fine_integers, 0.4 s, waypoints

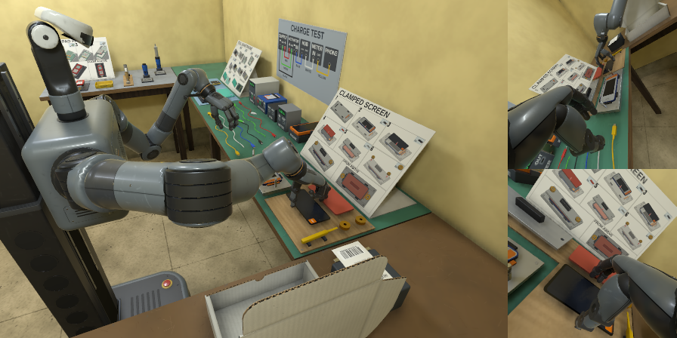R 626 -189 840, 0 -1 -100, 100 1 0, 75, tips 17 1 124, 28 92 125, 6 93 125, -13 40 66. L 502 251 920, 18 -13 -97, -57 80 -21, 40, tips 17 -18 123, 26 -75 125, 6 -75 124, -13 -41 67. Base. Camera 228 -766 1398, 30 78 -55, 93 -36 0
62573,-18884,84016,22006,22301,-70,7494,1712,139,12425,2774,9246,12499,560,9321,12458,-1309,4002,6626,50218,25069,91970,-9229,28509,-2745,4039,1706,-1827,12328,2610,-7508,12458,560,-7524,12436,-1313,-4053,6664,0,0,0

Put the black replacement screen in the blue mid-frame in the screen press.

62486,-18875,82382,21990,22313,-54,7311,1712,104,12308,2800,9214,12501,560,9310,12434,-1310,3997,6676,50182,25021,92005,-9242,28458,-2758,4026,1716,-1816,12326,2604,-7534,12435,560,-7515,12439,-1295,-4008,6728,1,2,0
